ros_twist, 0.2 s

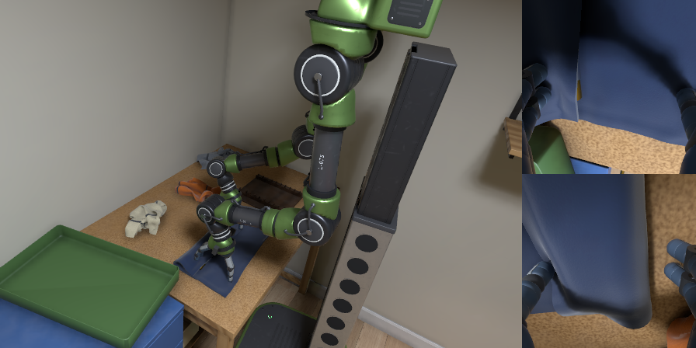R 389 -57 25, 1 0 -100, 99 -13 1, 102, tips 0 -60 145, 12 59 147, -12 59 147. L 323 191 32, 21 -3 -98, -97 13 -21, 118, tips 0 73 146, 12 -63 149, -12 -62 149. Base. Camera -35 956 939, 25 -81 -52, -92 -37 13

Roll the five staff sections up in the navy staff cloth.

right_twist: {linear: {x: 0.000, y: 0.000, z: 0.000}, angular: {x: 0.00, y: 0.00, z: 0.00}}
right_gripper: {position: 0.102}
right_thumb: {thumb_x: 0.000, thumb_y: 0.000, thumb_z: 0.000}
right_index: {index_x: 0.000, index_y: 0.000, index_z: 0.000}
right_middle: {middle_x: 0.000, middle_y: 0.000, middle_z: 0.000}
left_twist: {linear: {x: 0.007, y: -0.002, z: 0.006}, angular: {x: 0.00, y: 0.00, z: 0.00}}
left_gripper: {position: 0.099}
left_thumb: {thumb_x: 0.000, thumb_y: 0.000, thumb_z: 0.000}
left_index: {index_x: 0.000, index_y: 0.000, index_z: 0.000}
left_middle: {middle_x: 0.000, middle_y: 0.000, middle_z: 0.000}
cmd_vel: {linear: {x: 0.000, y: 0.000}, angular: {z: 0.00}}
